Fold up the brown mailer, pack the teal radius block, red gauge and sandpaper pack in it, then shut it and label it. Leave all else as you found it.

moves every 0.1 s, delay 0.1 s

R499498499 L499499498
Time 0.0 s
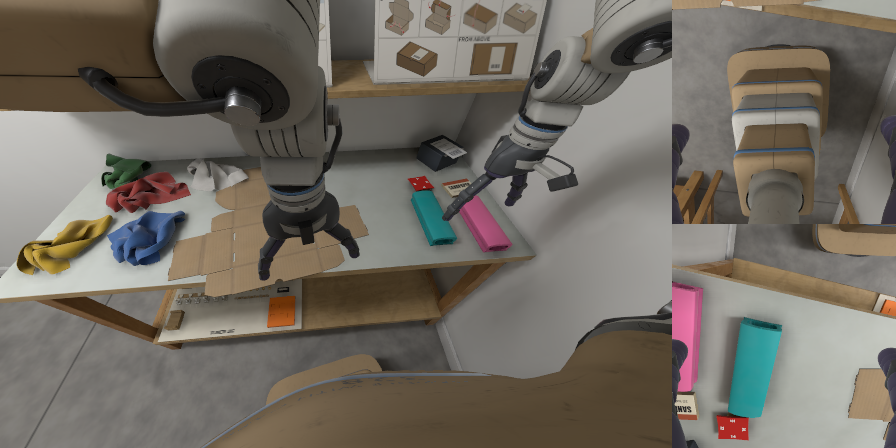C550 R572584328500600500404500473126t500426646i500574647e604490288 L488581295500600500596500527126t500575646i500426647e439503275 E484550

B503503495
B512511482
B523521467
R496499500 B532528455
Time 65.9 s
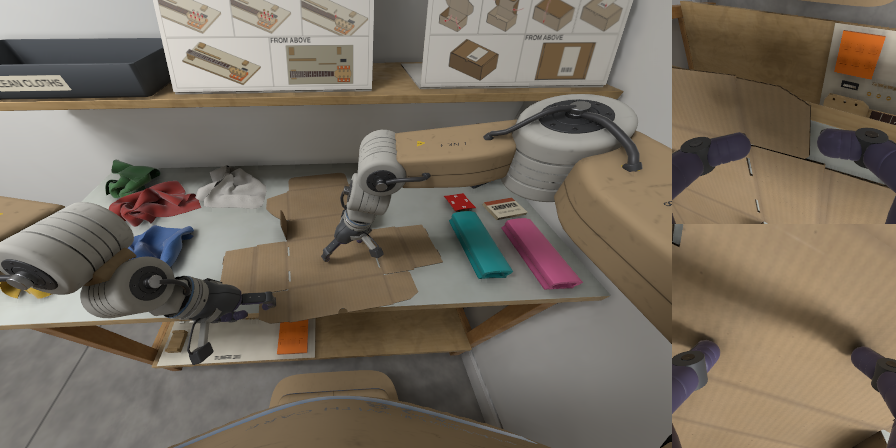C549 R505624336486597520418500443092t500447646i500556647e562536308 L458619293537590521410540486040t500529630i500472630e382537284 E497549

Rt500499500i500501500
Rt500507501i500487502
Rt500513501i500476502
Rt500520500i500466500
hold
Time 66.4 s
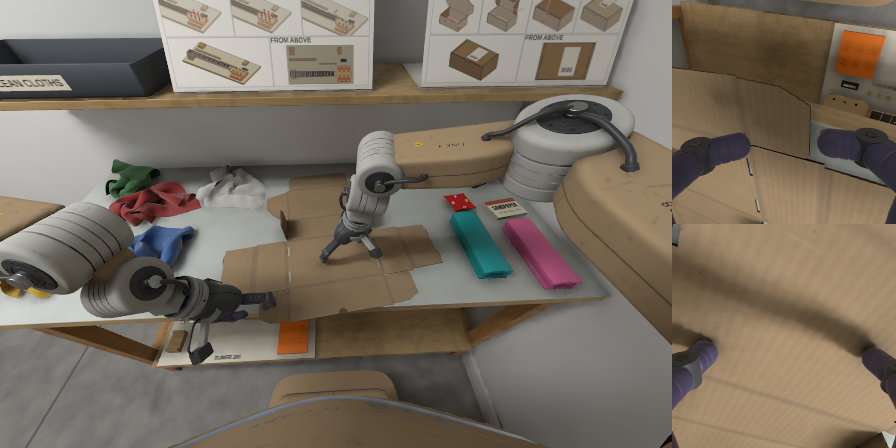C549 R505624336487597521417501444098t500447645i500561646e562536308 L458619292537590521410540486040t500529630i500472630e382537284 E497549

hold
Rt500511500i500482500
Rt500505501i500492501
Rt500502501i500498501 L501500500
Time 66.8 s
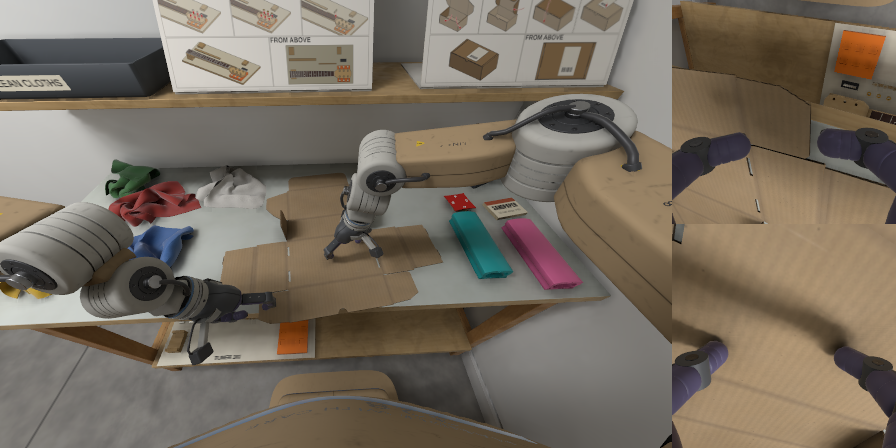C549 R505624336486597521418500443072t500454646i500542646e562536308 L458619292537590521410540486040t500529630i500472630e382537284 E497549

Rt500500501i500502501
Rt500499500i500504501
Rt500498500i500506501
Rt500497500i500507501 L501499499499500500500
Rt500496501i500508502 L502504498498501498500
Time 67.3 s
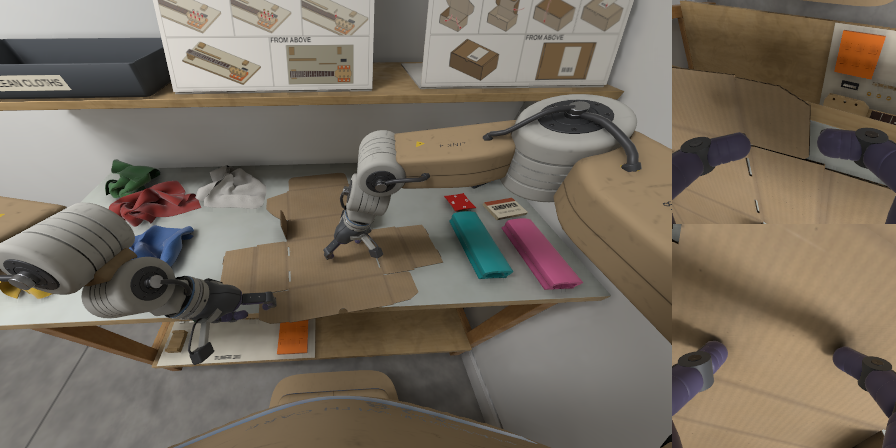C549 R505624336486597521418500443072t500453645i500541645e562536308 L458620293537590521410540486040t500529630i500472630e382537284 E497549

L503511497496502495500
Rt500495501i500509501 L504516497496502494500
L504517498497502494500
L504516499498502494500
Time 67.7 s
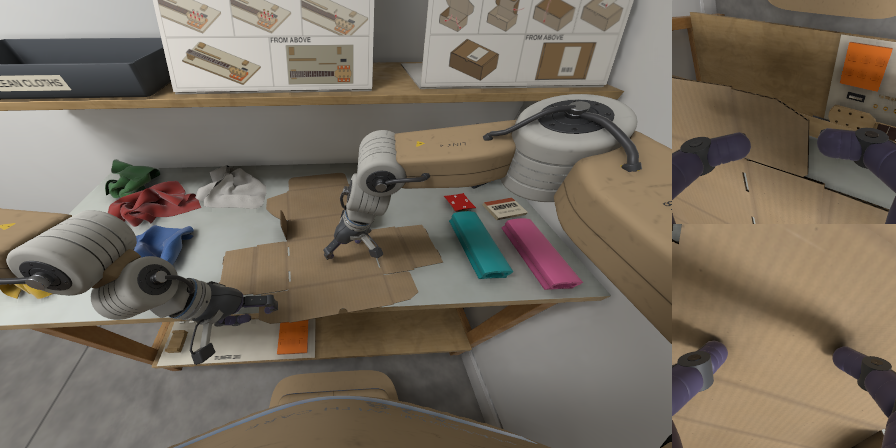C549 R505624336486597521418500443072t500453646i500541646e562536308 L459624292543589516412545485040t500529630i500472630e378542281 E497549

L505515500499501494500
L510510501500500496500
L515504502
Ri500510501 L519500502
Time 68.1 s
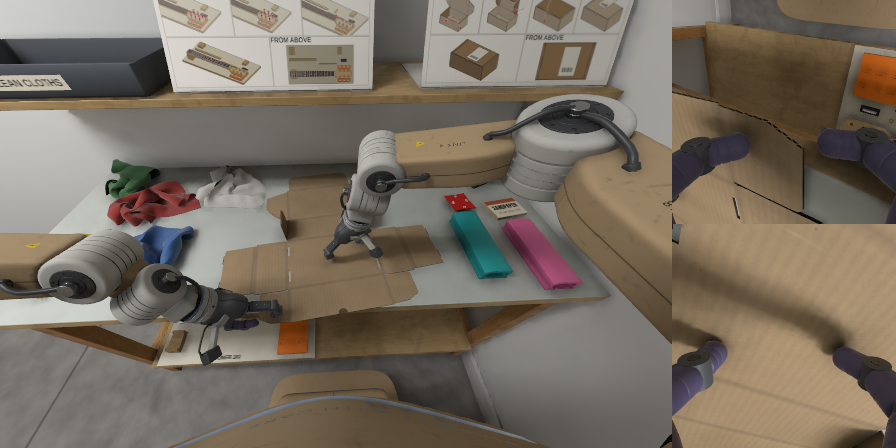C549 R505624336486597521418500443072t500453646i500541645e562536308 L462630292549586513415551486040t500529630i500472630e376550278 E497549

L519498502
L513493501e511495511
L505486501e503489505
L501483501501499500500e498486502
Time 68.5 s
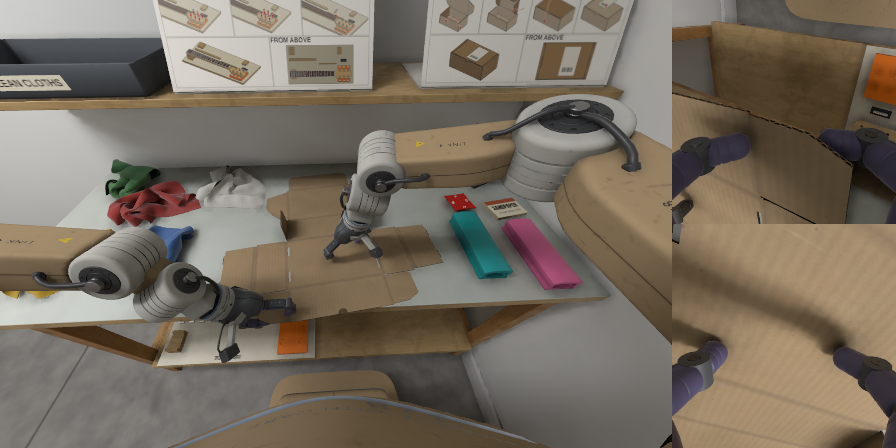C549 R505624336486597521417500443072t500453646i500542645e562536308 L468630293550586513415551486040t500529630i500472630e382550283 E497549

L500483503
L499484506502499500500
L498486511504498500500
L499487512504498499500t500499499
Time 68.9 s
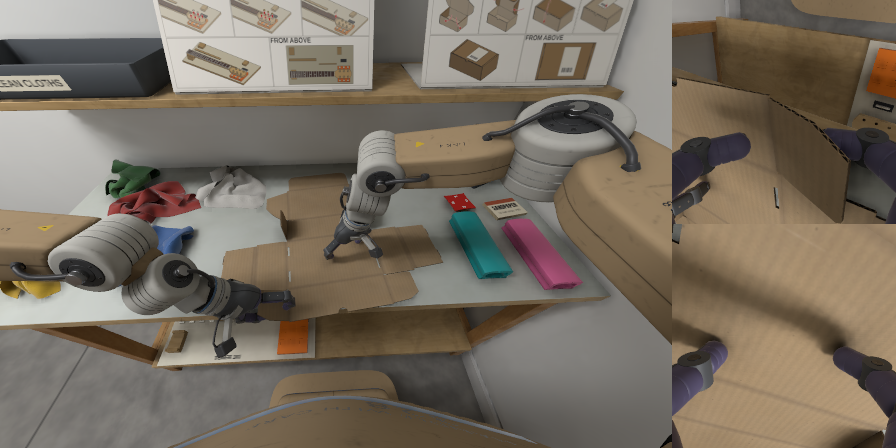C549 R505624336486597521418500443072t500453646i500542645e562536308 L468623294550585515416552486041t500529631i500472630e382545283 E497549

L501486511504498498500
L505487509503498501500
L510488507502499504500i500503500
L514489505i500512501
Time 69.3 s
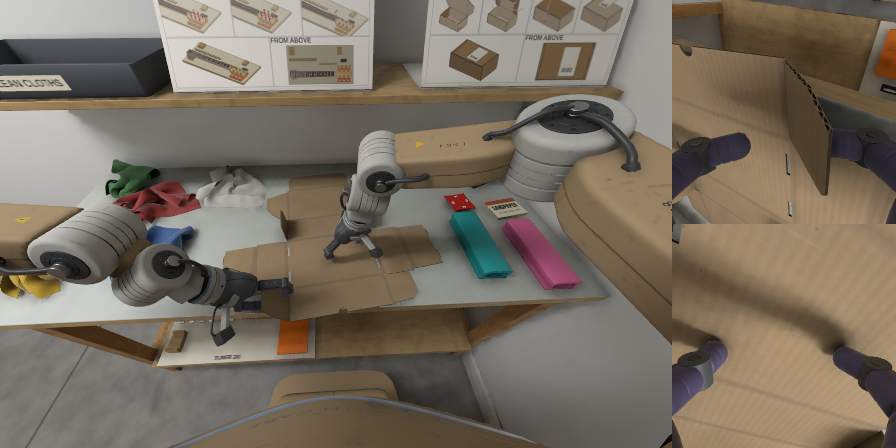C549 R505624336486597521418500443072t500453646i500541645e562536308 L468618299550584521416553486041t500529630i500472630e381542283 E497549

L514491503
L516495502499500505500t500497499i500500499
L521498502498500511500t500494498i500501496
L527503504498500512500t500491497i500505494
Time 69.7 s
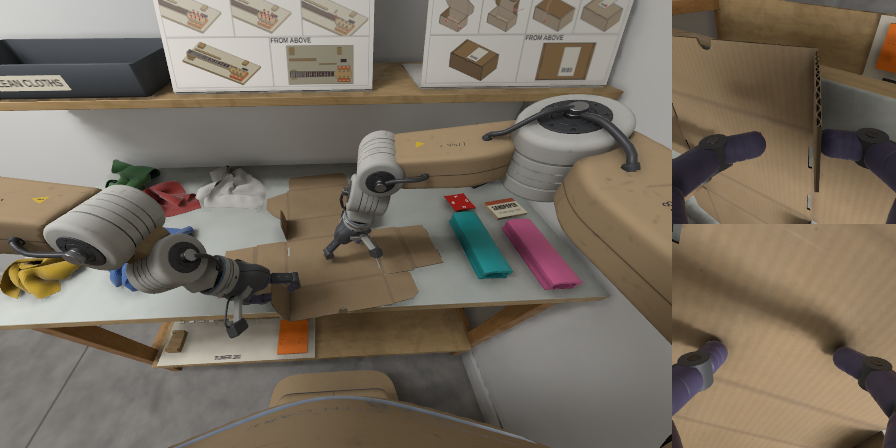C549 R505624336486597521418500443072t500453646i500541645e562536308 L474615301546586521414549486031t500529630i500481631e391537290 E497549

L530509504499499509500t500491497i500509495e554493520
L528516504t500493498i500508498e541504514
L524520503500500502500t500496500i500502501
L517519502t500498502i500500503
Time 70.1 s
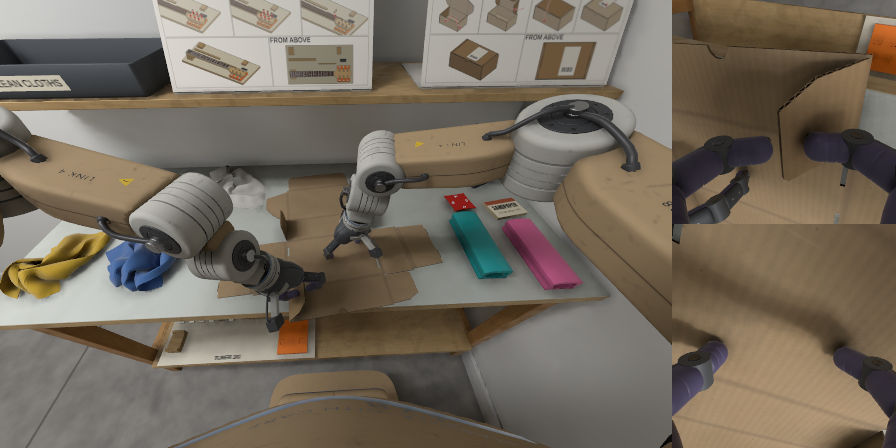C549 R504624336486597521417500443072t500453646i500542645e561536308 L484619303534592520409538484016t500519626i500487625e411534299 E497549

L511516500t500497501i500501501
L505509500t500496500i500504500
Lt500494499i500506499
L496493499500500501500t500501503i500496503
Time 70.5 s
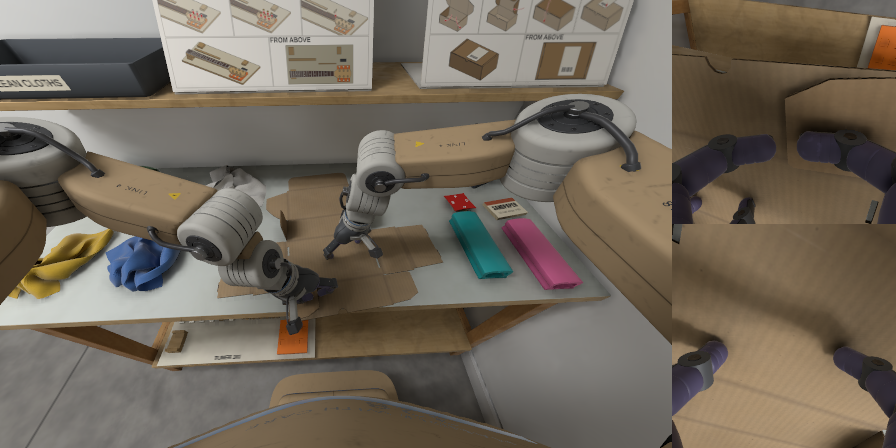C549 R505624336486597521418500443072t500453646i500542645e562536308 L489625303533592520408537485011t500516627i500488627e417539300 E497549

R502509498 L490482497499500504500t500503504i500494504
R502502497 L482476496499500508500t500505504
R504494495t500501498i500503501 L477479495499500511500t500505502i500495501
R518488489497504501500t500513494i500494501 L476486495498500513500t500513501i500490500
